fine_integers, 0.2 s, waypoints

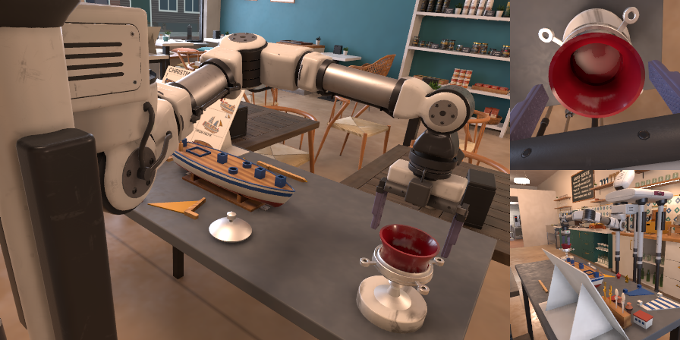R 630 -287 165, 0 1 -100, 0 -100 -1, 110. Base. Camera 22 -380 502, 75 53 -40, 61 -79 8
63042,-28739,16465,-31357,8,-61,11000,0,0,0

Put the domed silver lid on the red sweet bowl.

63022,-27235,18648,-31379,6,-28,11000,-1,1,0
